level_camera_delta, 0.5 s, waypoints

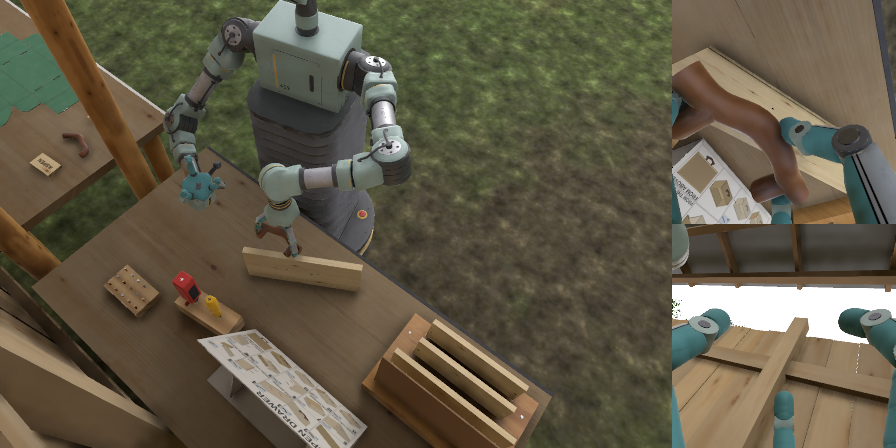R -361 1067 790, 22 -91 -36, -97 -23 -1, 90, tips 0 -53 147, 46 27 147, -46 27 147. L -123 1183 691, 0 100 0, 56 0 83, 85, tips 0 3 143, 60 -40 147, -65 -41 147. Base. Camera 2141, 2 86 52, 100 -2 0

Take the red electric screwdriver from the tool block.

R493563402567530477501t500500500i500500500m500500500 L500500501500500501485t500473478i470523502m529523504 B500500500
